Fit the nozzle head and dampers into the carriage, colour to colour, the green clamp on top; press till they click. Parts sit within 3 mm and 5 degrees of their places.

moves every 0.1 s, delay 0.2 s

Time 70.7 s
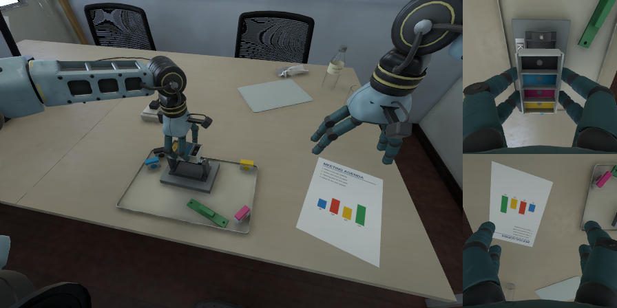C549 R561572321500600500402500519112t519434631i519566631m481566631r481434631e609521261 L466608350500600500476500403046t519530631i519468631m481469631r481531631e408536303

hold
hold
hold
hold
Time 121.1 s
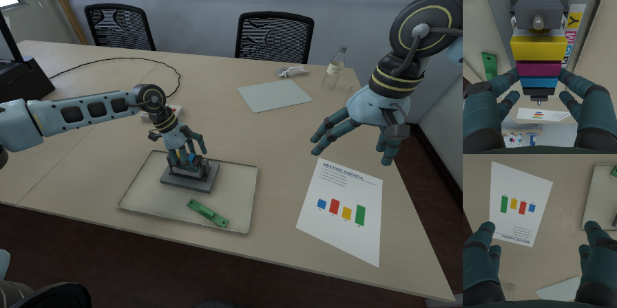C549 R561573321500600500402500519112t519434631i519566631m481566631r481434631e609521261 L472616348539591490524500597037t518525631i519473631m481463631r481537631e399550299

Lt500481494i500531488
Lt500498500i500503500
Lt500502500i500498500m500498500r500502500
Lt500504500i500496500m500495500r500505500
Lt500509500i500493500m500495500r500505500
Lt500510499i500493499m500499500r500501500
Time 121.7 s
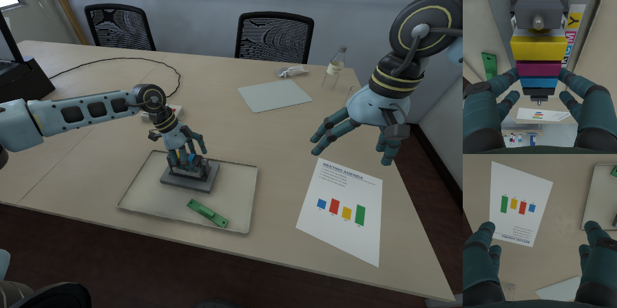C549 R561573321500600500402500519112t519434631i519566631m481566631r481434631e609521261 L472616349539591490524500597041t518527631i519470631m481463631r481537631e399550299

Lt500506500i500496500m500504500r500496500
Lt500501500m500505500
L501498499501500502500
L501494498502500506500
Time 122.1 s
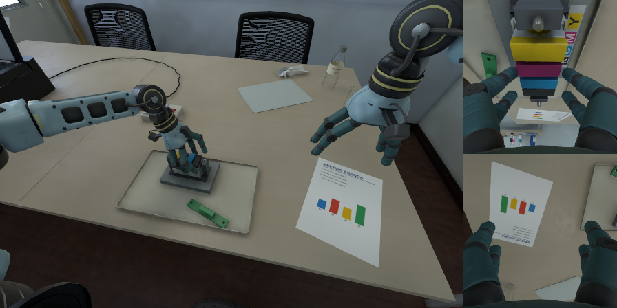C549 R561573321500600500402500519112t519434631i519566631m481566631r481434631e609521261 L472616348539591490524500597057t518537631i519464631m481460631r481539631e399551299

L503490497503500511500
L504487497504500516500
L504487498505500519500
L504488498505500520500
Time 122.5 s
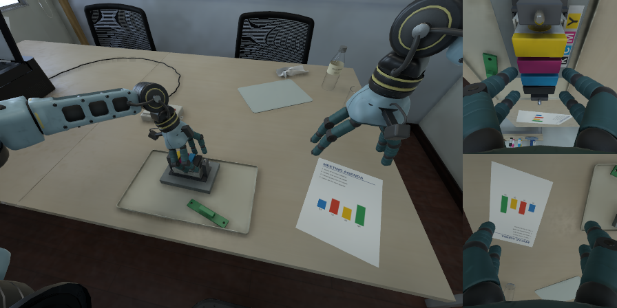C549 R561573321500600500402500519112t519434631i519566631m481566631r481434631e609521261 L472615348534594492524500597056t518536631i519464631m481463631r481536631e400549299

L503491498505500519500
L503493498505500517500
L502495498504500513500
L501497499503500508500
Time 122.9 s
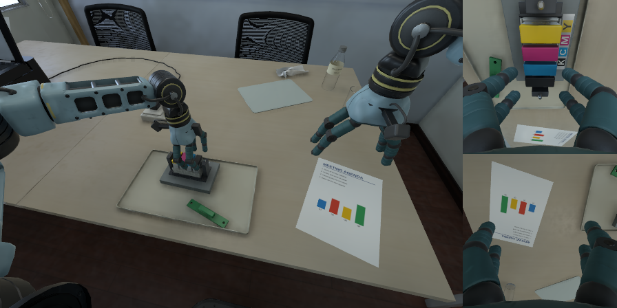C549 R561573321500600500402500519112t519434631i519566631m481566631r481434631e609521261 L473611348512599497524500597056t518536631i519464631m481464631r481536631e406544303

L500499499
L500500499500500501500
hold
hold
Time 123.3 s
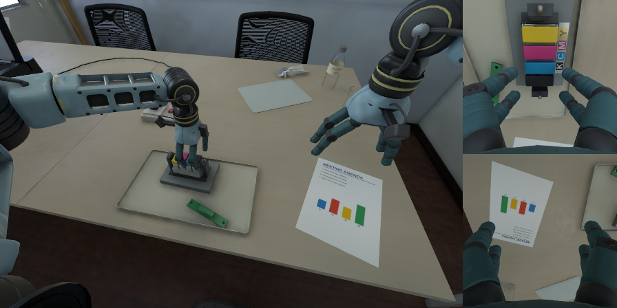C549 R561573321500600500402500519112t519434631i519566631m481566631r481434631e609521261 L473610348500600501524499597056t518536631i519464631m481464631r481536631e410542305

Lt500485500i500514500
Lt500480500i500512501
Lt500480500i500512501
Li500512500
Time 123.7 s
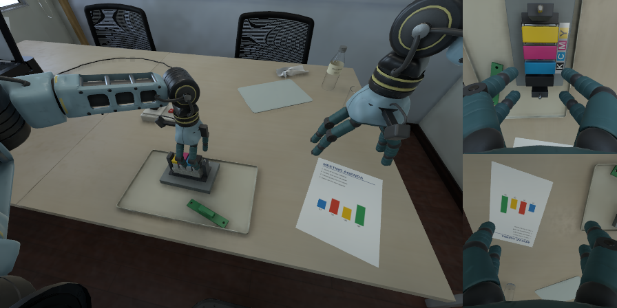C549 R561573321500600500402500519112t519434631i519566631m481566631r481434631e609521261 L473610348500600500524500597050t518532631i519466631m481464631r481536631e410542306

Li500513499
hold
hold
hold
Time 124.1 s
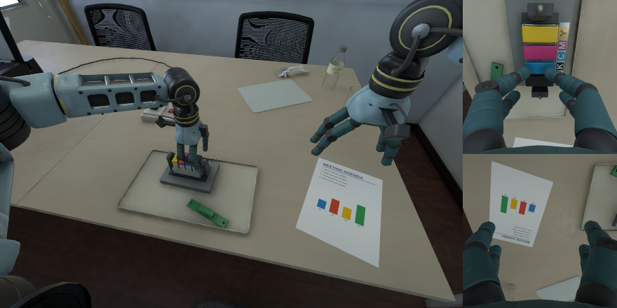C549 R561573321500600500402500519112t519434631i519566631m481566631r481434631e609521261 L473610348500600500524500597015t518513631i519482632m481464631r481536631e410542306

hold
L500501499
L500503499
L500505498
L499506498
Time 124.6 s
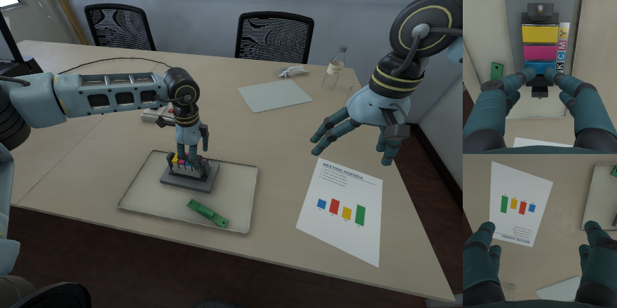C549 R561573321500600500402500519112t519434631i519566631m481566631r481434631e609521261 L473610348500600500524500597009t518513631i519488631m481464631r481536631e410542306

L499506499
L499507499t501500500
L500510499
L499512499
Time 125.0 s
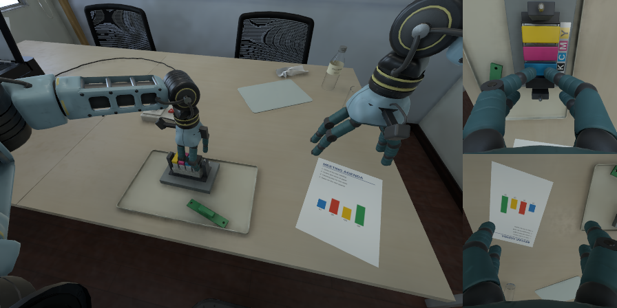C549 R561573321500600500402500519112t519434631i519566631m481566631r481434631e609521261 L473611348500600501524499597009t518513631i519488631m481464631r481536631e410542306

L499514500t501499500i500499501
L499516500
L499518500t501499501i500499502
L499501501500500500500
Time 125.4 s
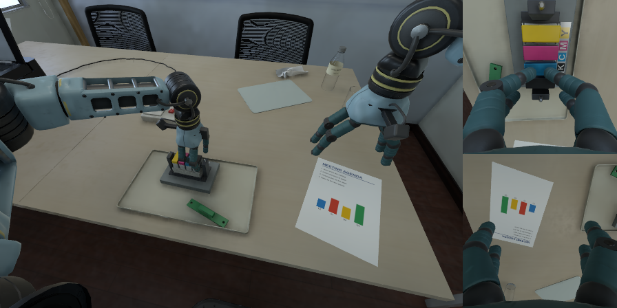C548 R561573321500600500402500519112t519434631i519566631m481566631r481434631e609522262 L473612349499600501524499597009t519512631i519488630m481464631r481536631e410543307

L499501501499500499500
hold
Lt499501500i500501500
Lt498503500i500503500
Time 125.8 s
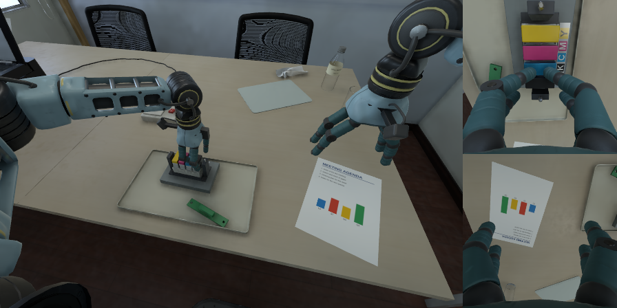C548 R561573321500600500402500519112t519434631i519566631m481566631r481434631e609522262 L473612349498600501524499597008t519511631i519487631m481464631r481536631e411543307

Lt498504499i500503499
L499502499i500504499
L499499499500500499500t500501500
L500495499500500498500t501499501i500502500
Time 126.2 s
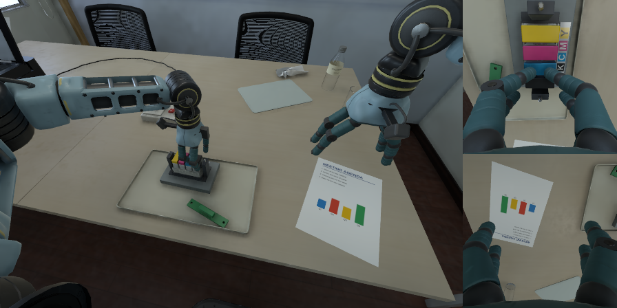C548 R561573321500600500402500519112t519434631i519566631m481566631r481434631e609521262 L473612348499600501524500597010t518513631i519488631m481464631r481536631e411543307

L505493498t502497501
L512493496i500498501
L514497494t500499500
L510499496
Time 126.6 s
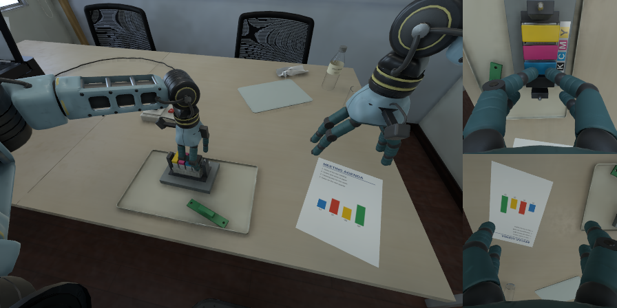C549 R561573321500600500402500519112t519434631i519566631m481566631r481434631e609521261 L474611348501600500524499597007t518514631i519490631m481464631r481536631e410542305

hold
Li500499500
hold
L500500499
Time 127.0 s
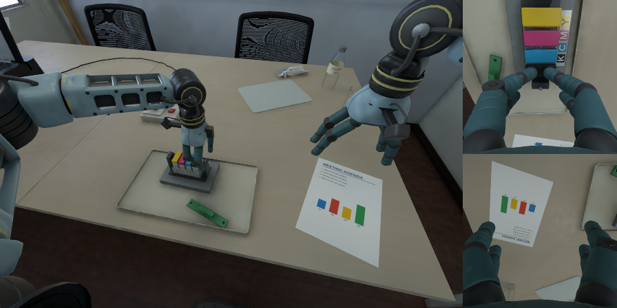C549 R561573321500600500402500519112t519434631i519566631m481566631r481434631e609521261 L477610347501600500524499597008t518512631i519489631m481464631r481536631e412542307

L503501499500500501500
L504502499
L503503499
L501504499
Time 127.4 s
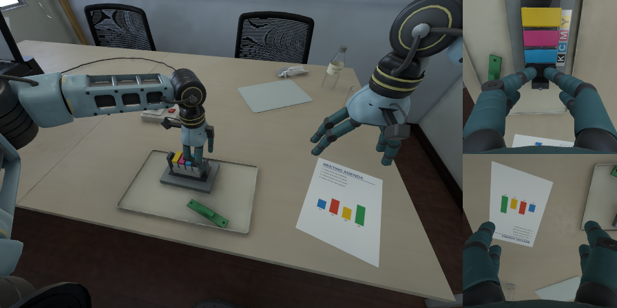C549 R561573321500600500402500519112t519434631i519566631m481566631r481434631e609521261 L478610347501600500524499597009t518513631i519488631m481464631r481536631e412542307

L500505499
L500506499
L500508499
L500510499
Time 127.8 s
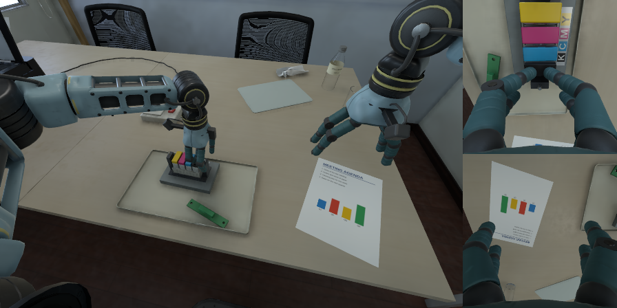C549 R561573321500600500402500519112t519434631i519566631m481566631r481434631e609521261 L478611347500600500524500597009t518512631i519488631m481464631r481536631e413543308

L499513499i500499501
L499514499t500499500
L499516499
L499519499i500498502
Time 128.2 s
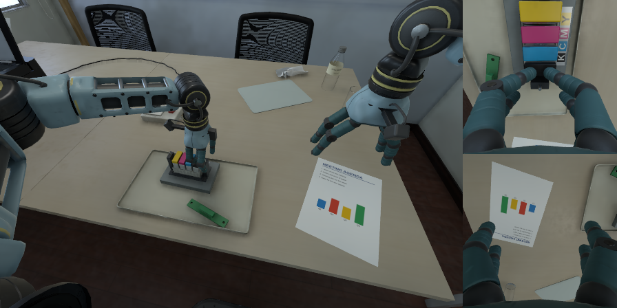C548 R561573321500600500402500519112t519434631i519566631m481566631r481434631e609522262 L479612347500600501524499597009t519512631i519488631m481464631r481536631e414543309

L499501501500500500500
L499501500499500499500
hold
Li500501500
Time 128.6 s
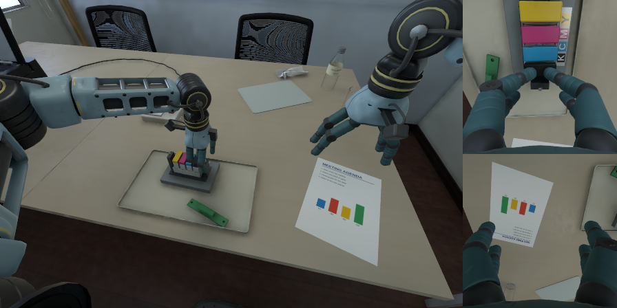C548 R561573322500600500402500519112t519434631i519566631m481566631r481434631e609522263 L479612348499600502524498597009t519513631i519488630m481464631r481536631e414543310

Lt500501500i500502500
Li500502500
L499500499
L499493499499500499500t500499500i500500501
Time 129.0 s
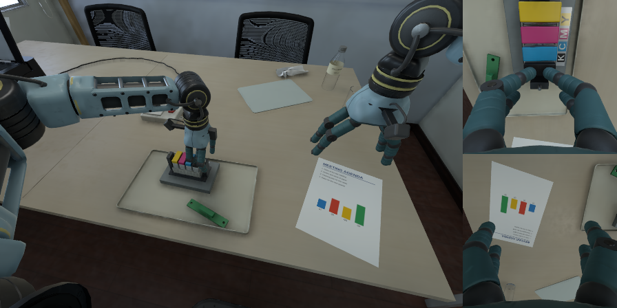C549 R561573321500600500402500519112t519434631i519566631m481566631r481434631e609521261 L479611347499600501524499597008t519512631i519488631m481464631r481536631e414543308

L500486497t500501500i500498500m500499500r500501500
L501480487500503499500t500513500i500486500m500493500r500507500
L503481473500506499500t500516500i500484500m500495500r500505500
L505493455500511500500m500499500r500501500
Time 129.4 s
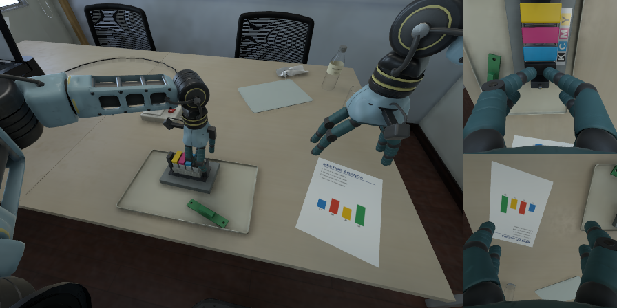C549 R561573321500600500402500519112t519434631i519566631m481566631r481434631e609521261 L478610346500600500524500597008t519512631i519488631m481463631r481536631e413542307

L506508443500514500500m500505500r500495500
L507523438499516500500m500508500r500492500
L507533441499516500500m500509500r500490500e495509499
L506538452499514500500m500508500r500492500e500510502
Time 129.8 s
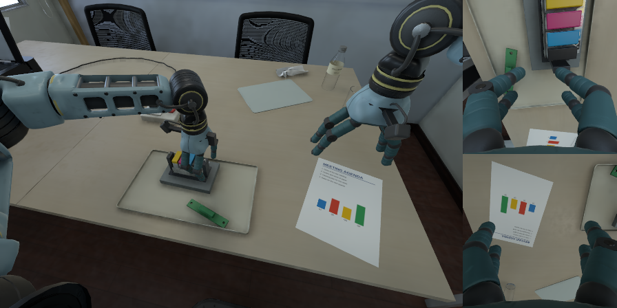C549 R561573321500600500402500519112t519434631i519566631m481566631r481434631e609521261 L480607334501600501534499594039t519528631i519473632m481461631r481539631e409541305

L504538465499511499500
L502534479
L501528489499503500500
L500518496
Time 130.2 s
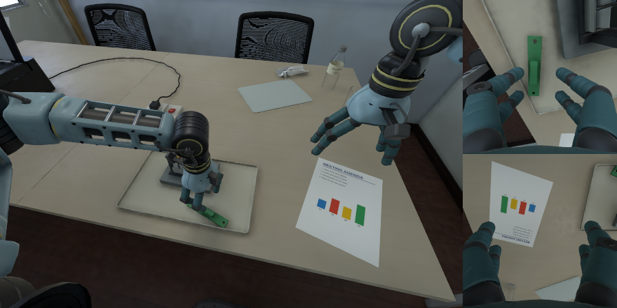C549 R561572321500600500402500519112t519434631i519566631m481566631r481434631e609521261 L482618317501600501549499587040t519528631i519472632m481470631r481530631e409544305

L500508498
hold
hold
hold
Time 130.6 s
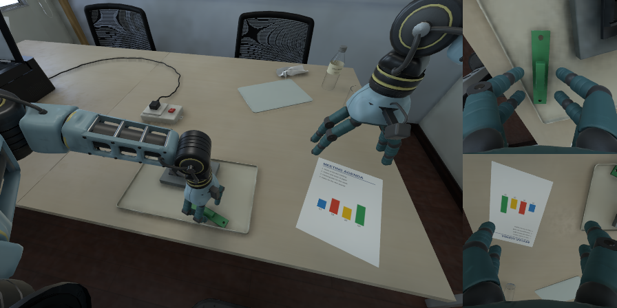C549 R561572321500600500402500519112t519434631i519566631m481566631r481434631e609521261 L483626315501600500552500586040t519528631i519472632m481471631r481529631e410547306

Lt500495500i500506499m500505500r500495500
hold
Lt500495500m500505500r500495500
Lt500497499i500504499m500504499r500496499
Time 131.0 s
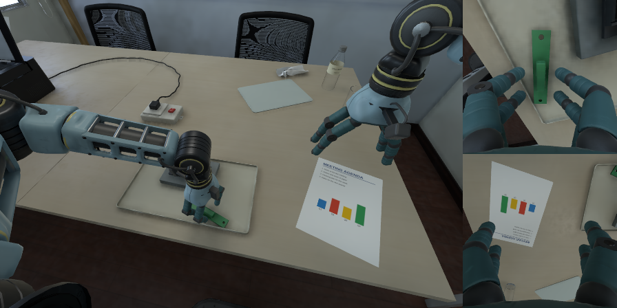C549 R561572321500600500402500519112t519434631i519566631m481566631r481434631e609521261 L483626315501600500552500586035t519526631i519474631m481473631r481527631e410547306

L500501499t500491497i500513496m500514496r500487496
L500506500t500497499i500504499m500505499r500496499
L500511500501500500500t500502501i500497501m500498501r500502501
L500513501t500505502
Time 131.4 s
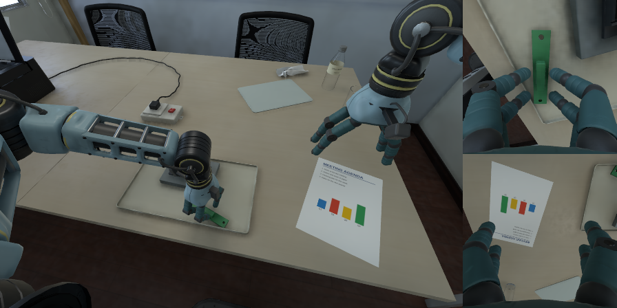C549 R561572321500600500402500519112t519434631i519566631m481566631r481434631e609521261 L483626315501600500552500586019t519518629i519483629m481482629r481518629e410547306

L500512500
hold
hold
hold
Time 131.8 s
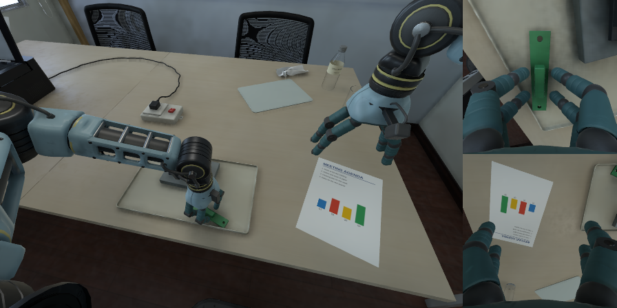C549 R561572321500600500402500519112t519434631i519566631m481566631r481434631e609521261 L483630315501600500552500586028t519522631i519478631m481478631r481522631e411549307

hold
L499500500t500495500i500504500m500504500r500496500
hold
Lt500495500m500505500r500496500
Lt500495500i500504500m500504500r500496500
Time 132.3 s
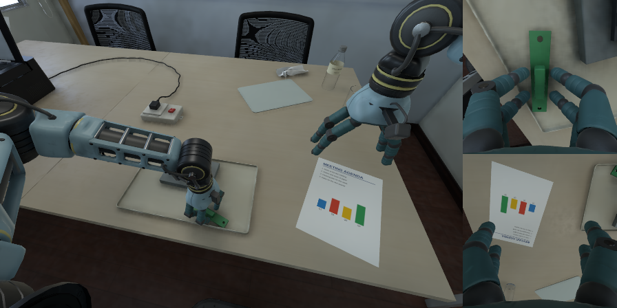C549 R561572321500600500402500519112t519434631i519566631m481566631r481434631e609521261 L483631315501600500552499586024t519520631i519480631m481479631r481521631e411550307

Lt500495500i500504500m500504500r500496500
Lt500495500m500504500r500496500
Lt500495500i500504500m500504500r500496500
Lt500499500i500504500m500504500r500496500
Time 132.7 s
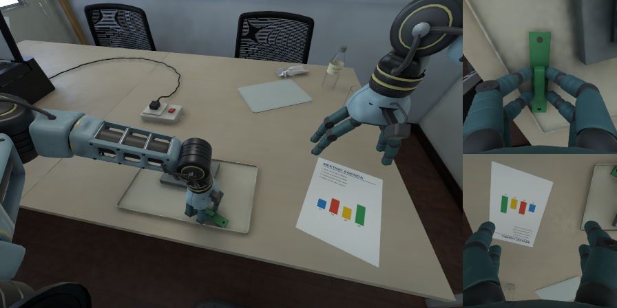C549 R561572321500600500402500519112t519434631i519566631m481566631r481434631e609521261 L482631315501600500552499586013t519514631i519484631m481484631r481516631e411550307

Li500499500m500499500r500496500
Lt500494498i500506498m500506498r500495498
Lt500485494i500518492m500519491r500483492
Lt500479489i500530484m500531483r500472484
L499489501500499500500t500478487i500533480m500532480r500470481
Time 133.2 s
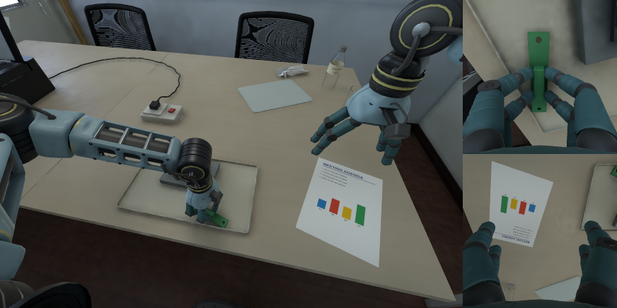C549 R561572321500600500402500519112t519434631i519566631m481566631r481434631e609521261 L482631315501600500552499586011t519512631i519485631m481485631r481513631e411550307

L498471504500498500500t500480489i500532482m500531482r500471483
L493453514500495500500r500472483
L486444529500491501500t500480489i500532481m500531481e487476490
L479445544500487501500
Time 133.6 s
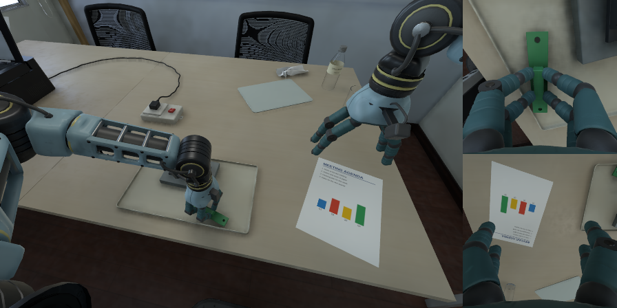C549 R561572321500600500402500519112t519434631i519566631m481566631r481434631e609521261 L482627316501600500551499586007t519510630i519486631m481487631r481511630e410548306

L473452557500485501500
L470463561500484500500
L470475560500485500500
L475488551500488501500
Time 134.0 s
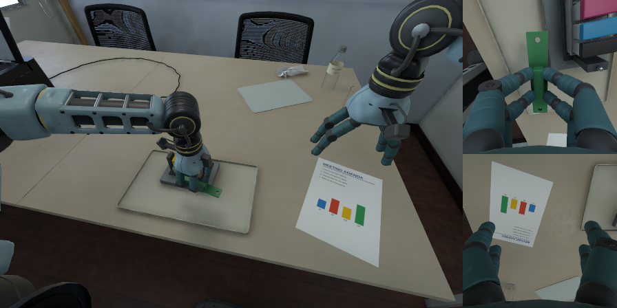C549 R561573321500600500402500519112t519434631i519566631m481566631r481434631e609521261 L476609329500600500539500592007t519510630i519486631m481487631r481511630e405542303

L482500537501492501500
L490506522
L495506509501498501500
hold
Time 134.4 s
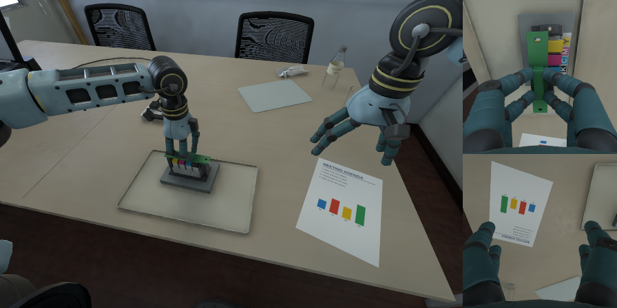C549 R561573321500600500402500519112t519434631i519566631m481566631r481434631e609521261 L467603347500600499525501597007t519510630i519486631m481487631r481511630e405541302

hold
L500500499501500500500i500533480
hold
hold
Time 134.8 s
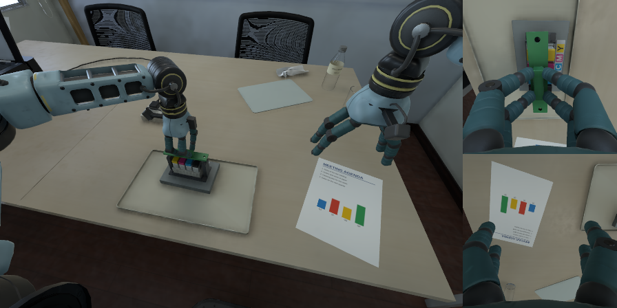C549 R561573321500600500402500519112t519434631i519566631m481566631r481434631e609521261 L466605349499600500523500597007t519510630i519486631m481487631r481511630e406542303

L500500500500501500500
L500501500499503500500
L501503501499504500500
L501505500
